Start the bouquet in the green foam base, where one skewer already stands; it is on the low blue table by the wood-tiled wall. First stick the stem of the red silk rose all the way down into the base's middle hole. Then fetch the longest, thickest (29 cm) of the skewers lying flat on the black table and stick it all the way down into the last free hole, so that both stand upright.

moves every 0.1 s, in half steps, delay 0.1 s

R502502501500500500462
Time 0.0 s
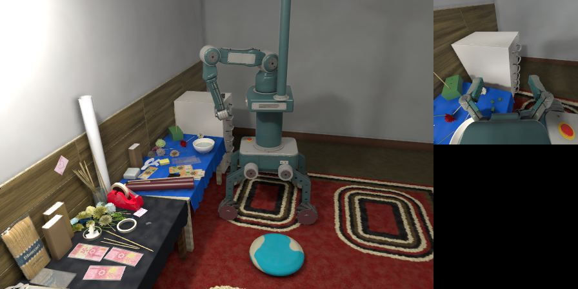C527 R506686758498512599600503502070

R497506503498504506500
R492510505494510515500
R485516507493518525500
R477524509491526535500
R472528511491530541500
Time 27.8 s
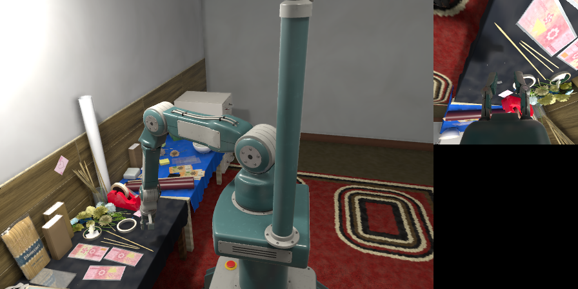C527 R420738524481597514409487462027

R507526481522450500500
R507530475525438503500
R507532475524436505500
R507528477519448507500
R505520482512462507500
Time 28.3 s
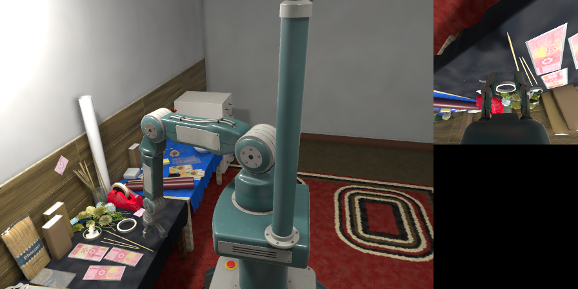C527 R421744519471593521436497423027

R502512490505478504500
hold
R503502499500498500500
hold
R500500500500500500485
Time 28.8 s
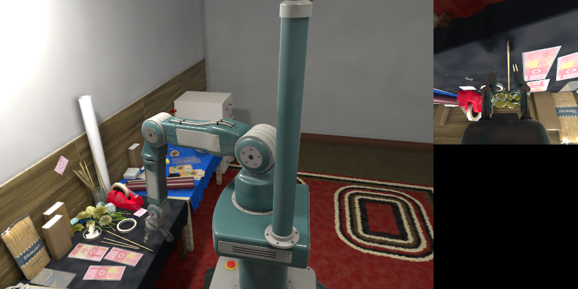C527 R422747517464591519452500412027

R495510502
R490524503
R486540503
R480548503502500501500
R484544502
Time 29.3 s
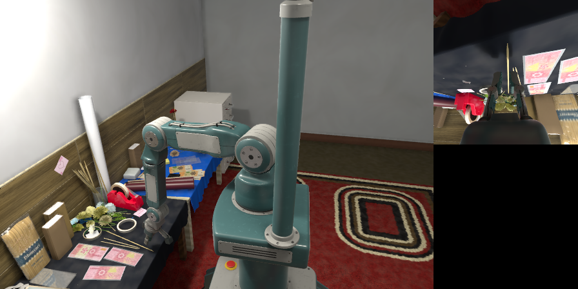C527 R419752517464591519452500412012

R490534503
R495522502
R497516501
R499510502
R501508503500500500488
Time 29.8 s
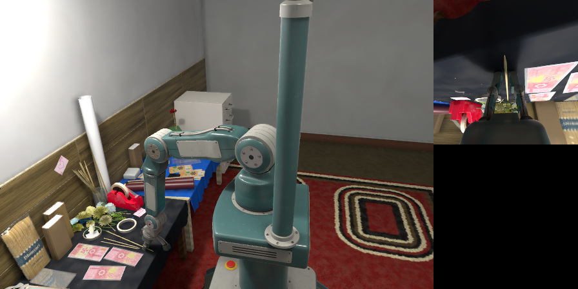C527 R417760518464591520452500412012

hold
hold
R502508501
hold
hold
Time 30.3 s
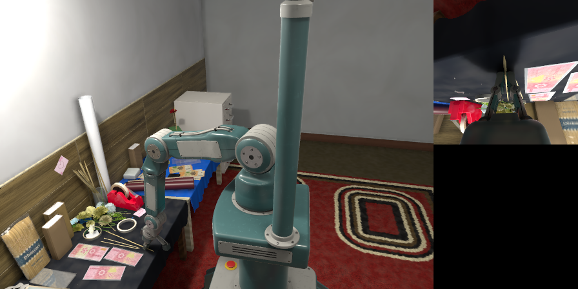C527 R416760518464591520452500412003

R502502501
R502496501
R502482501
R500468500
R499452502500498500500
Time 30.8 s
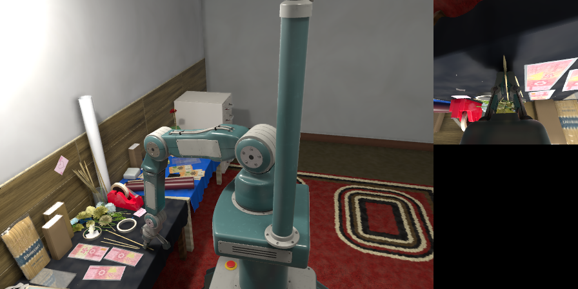C527 R417757518464591520452501412003

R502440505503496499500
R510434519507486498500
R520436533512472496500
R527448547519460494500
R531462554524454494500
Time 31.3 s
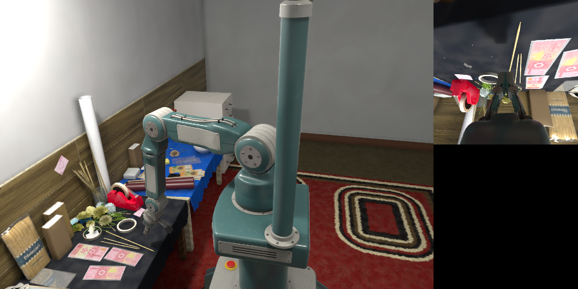C527 R419740523463590521467508406000

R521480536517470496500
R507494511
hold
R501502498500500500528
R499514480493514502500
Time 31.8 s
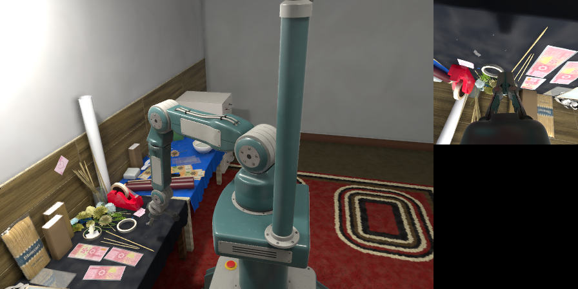C527 R423736529461589523484518403000

R498534454483532504500
R496546437478542507500
R495546434478544507500
R496532454483530504500
R501514481493512502500
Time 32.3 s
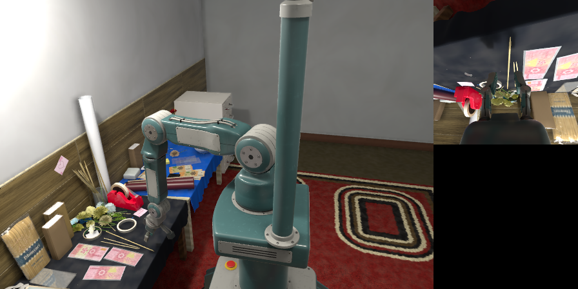C527 R422746516464591520454502411028

hold
hold
R494514504500498500484
R488530508
R483544511502498501500
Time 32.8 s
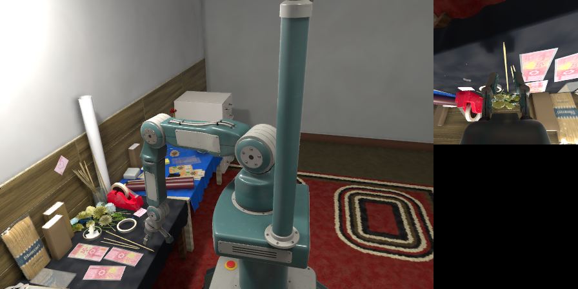C527 R421748515464591519452500412020

R481548512502498501500
R486542508
R493532506
R497522503
R497514501
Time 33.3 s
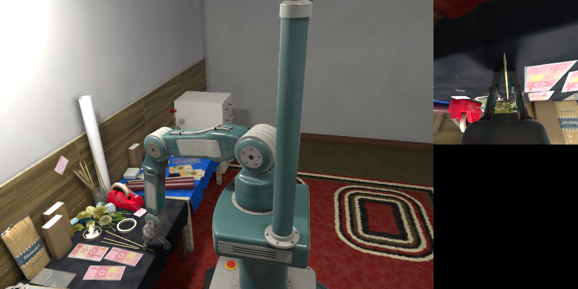C527 R417759518464591520453501412012

R500508500
R500508500
R500508500500500500488
hold
hold
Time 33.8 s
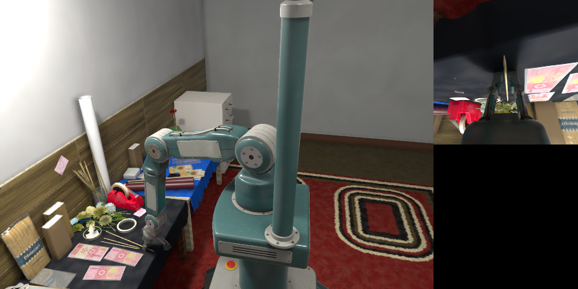C527 R417760518464591519453500412010

hold
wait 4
R502502501
R500494500
R500482500
R500466500
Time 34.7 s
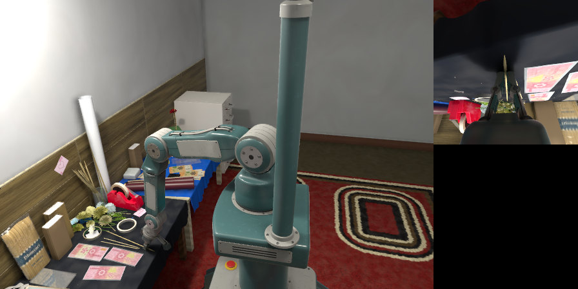C527 R417759518464591519453500412003

R501448503500498500500
R503436508503494499500
R513432522510482497500
R524436539515468495500
R529448554521456495500
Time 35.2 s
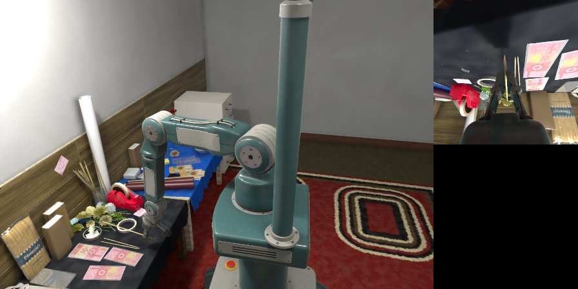C527 R419743521464591520463506407003

R532460561528448494500
R527464564530446494500
R521464564530448494500
R514462563532450495500
R511462562534450494500
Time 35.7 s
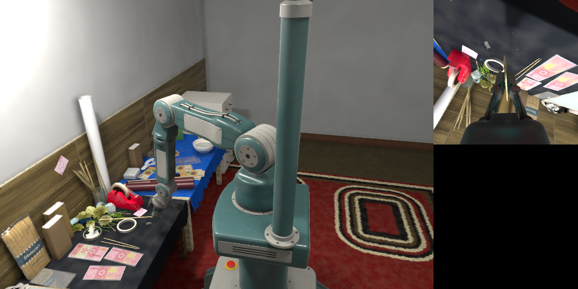C527 R425731538457587525511532406003

R506458558536450495500
R503456553536450496500
R499454549536452496500
R494452545536454495500
R489448541539454493500
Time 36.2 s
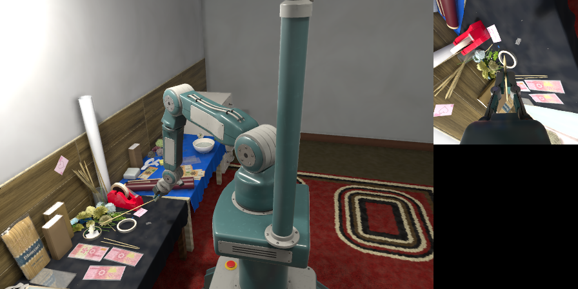C527 R426718553448580531551558437003

R488448536539454493500
R486448531539454493500
R484446524539454493500
R482444519539456493500
R482444514539456493500
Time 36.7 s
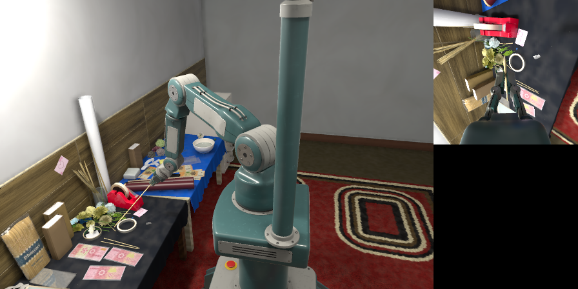C527 R422703562439571534573568489003

R483446506540456492500
R482446502541456492500
R482446497541456492500
R484448492540456492500
R484450485541456492500
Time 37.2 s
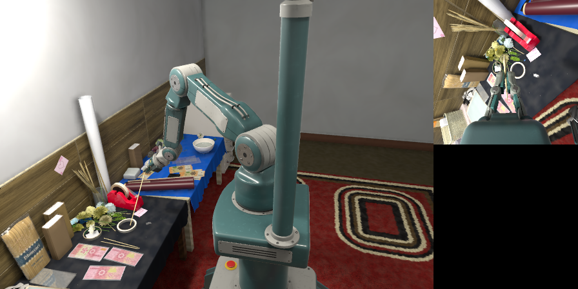C527 R417688563430563532570555545003

R486454482541456492500
R489456479541456492500
R493458474542456490500
R494462470542456490500
R497468469540458492500
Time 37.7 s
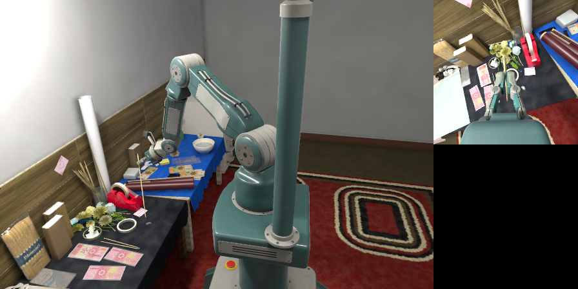C527 R413675558423558525545523586003

R501476475532466495500
R503484482523476496500
R502492490513488499500
R501498496504496500500
hold
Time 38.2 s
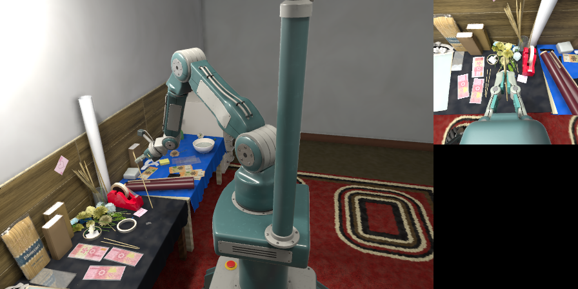C527 R413670553420556520524500597003

hold
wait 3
R503502497
hold
R501500498
hold
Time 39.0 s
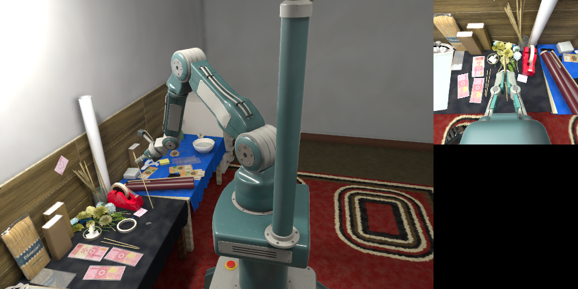C527 R413670553420556520524500597003

hold
B498500500
B492500500
B482499499
B472498498
B464498498
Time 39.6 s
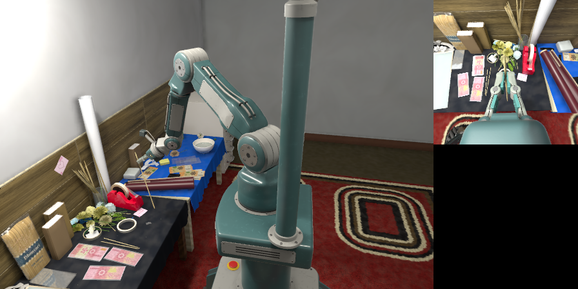C527 R417670552420556520524500597003

B457498498
B450498497
B443498497
B439497497
B436497496
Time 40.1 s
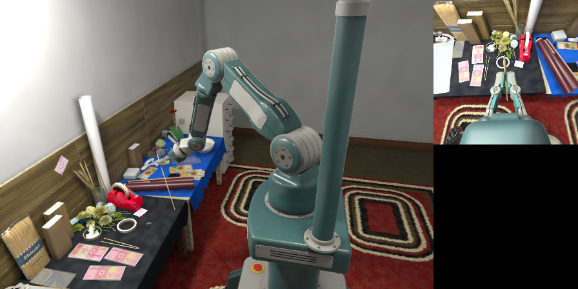C527 R442670548420556521525500597003

B434497496
B432497496
B432497497
B434497497
B437497496
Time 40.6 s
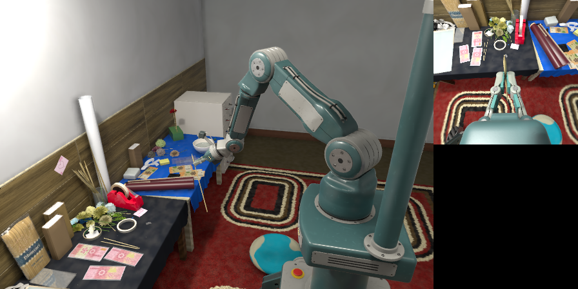C527 R480670542420556522526500596003

B441497496
B446498497
B452498498
B459498498
B468498498
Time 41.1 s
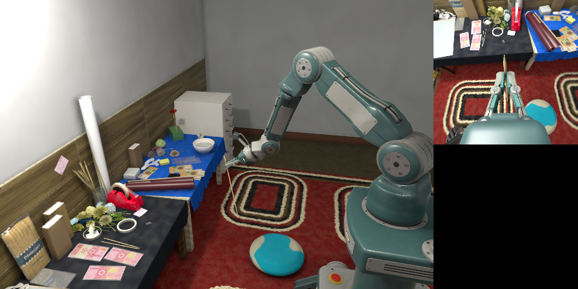C527 R513670536420556523528500596003

B476499498
B485499499
B493499500
B495496500
B488488500
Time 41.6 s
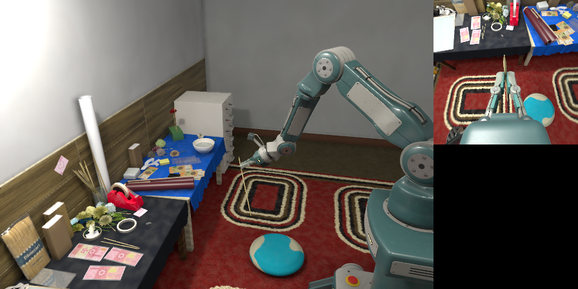C527 R525670534421556523528500596003

B477477501
B467468501
B461462501
B458458501
B457458500
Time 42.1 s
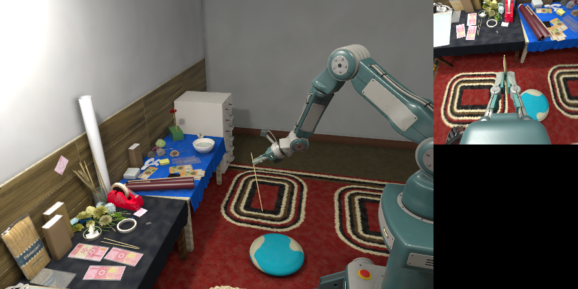C527 R541670543421556523528500596003

B459461500
B463465501
B470471501
B478479500
B487488500
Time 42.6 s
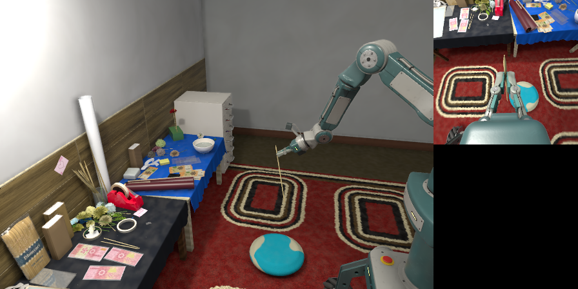C527 R567670557420556523527500596003

hold
B500496500
B501490500
B500482500
B500475500
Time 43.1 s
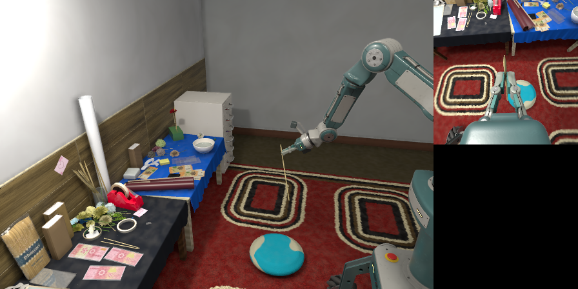C527 R571670560421556523527500596003

B500469500
B500464500
B500459500
B500455500
B500450500
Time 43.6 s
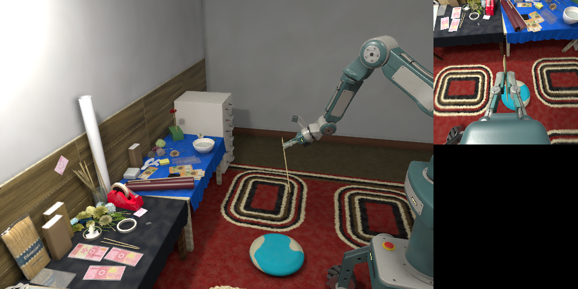C527 R576670577420556523528500596003

B500447499
B500443499
B500439500
B500436500
B500433499
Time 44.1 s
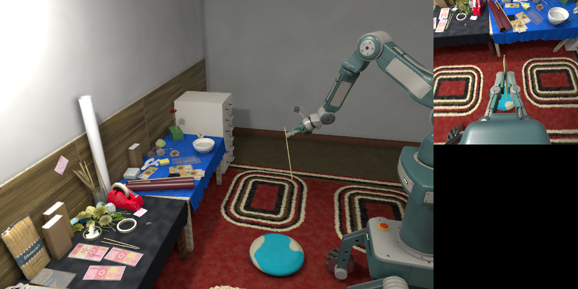C527 R585670607421556523528500596003

B500431499
B500429500
B500429500
B500428500
B500428500
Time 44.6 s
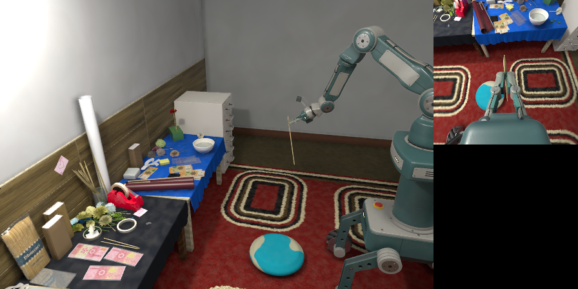C527 R596670644421556523528500596003

B500429499
B499430499
B500432500
B500434500
B500437499
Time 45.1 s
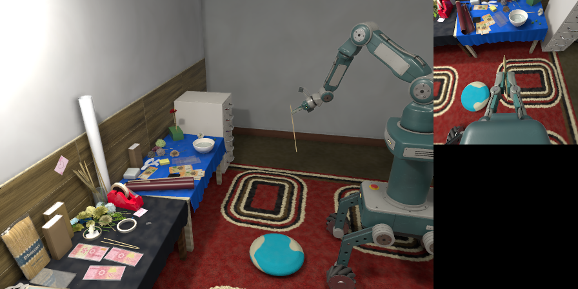C527 R608670686421556523528500596003

B500440500
B500444500
B500448500
B500453500
B500458500
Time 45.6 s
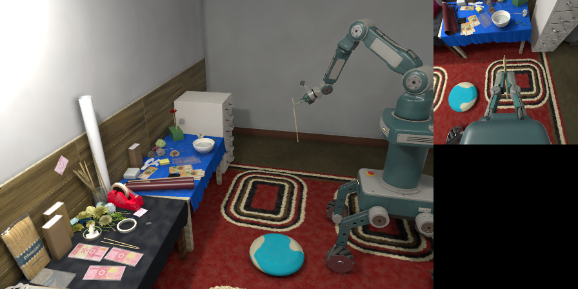C527 R616670714421556523528500596003

B500463499
B500468499
B500474500
B500480500
B500486500
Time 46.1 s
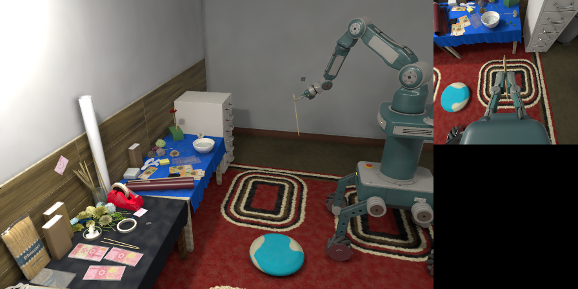C527 R622670733421556523528500596003

B500492500
B501496500
B507493500
B517483500
B527473500
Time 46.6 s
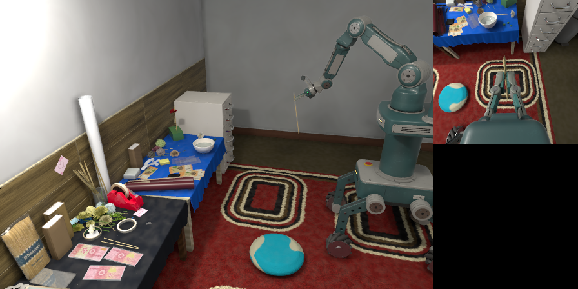C527 R622670737421556523528500596003

B535464500
B540459500
B542458501
B541459501
B539462500
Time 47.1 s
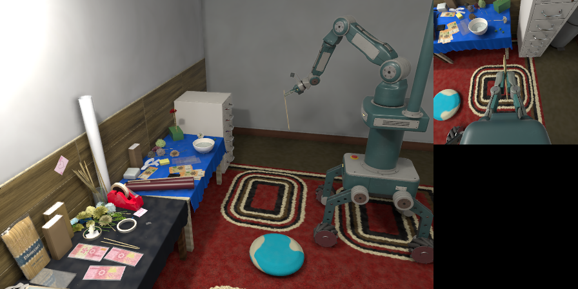C527 R609670762421556523528500596003

B534467500
B527474500
B518483500
B509492500
B504499500
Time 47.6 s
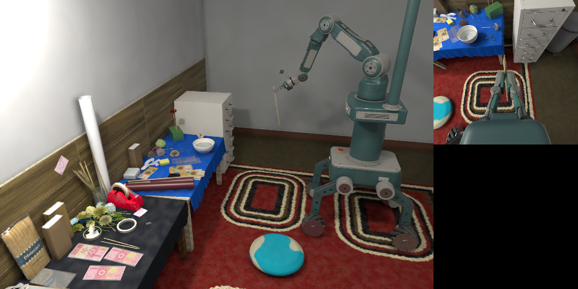C527 R598670783421556523528500596003

B507501500
B515500500
B524499500
B532498500
B539499501
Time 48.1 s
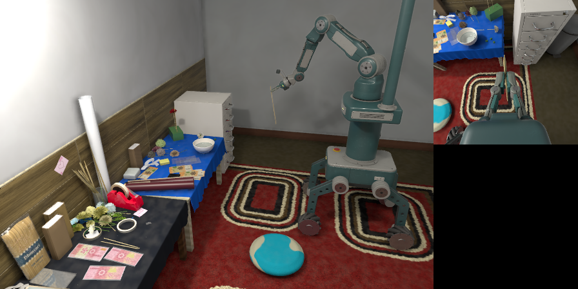C527 R591670784421556523528500596003

B545500501
B550500501
B555500501
B559501501
B563501500
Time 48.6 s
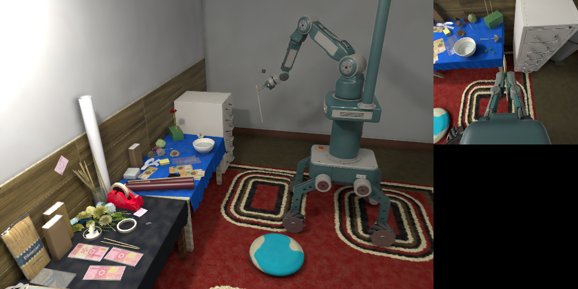C527 R566670792420556523528500596003

B566501500
B568500501
B570500501
B570500501
B570500501
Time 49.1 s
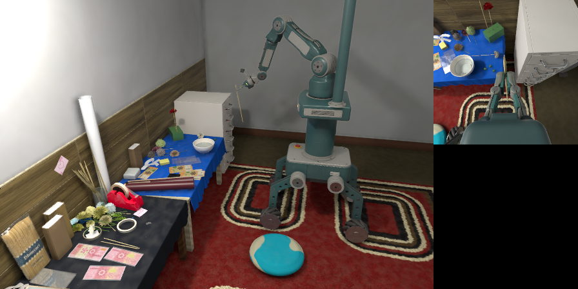C527 R531670801420556523528500596003

B569500501
B567500501
B564500501
B560501501
B556501501
